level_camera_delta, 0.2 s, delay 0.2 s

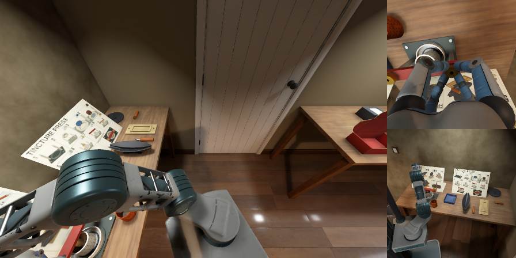R -424 569 -48, -1 100 -1, -80 -2 -60, 21, tips 0 -19 157, 20 0 157, 0 21 158, -21 0 157. Base. Camera 716, 0 72 70, 100 0 0

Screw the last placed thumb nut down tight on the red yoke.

R500499501499600499485t500521489i472500483m500471482r528500483 B500500500
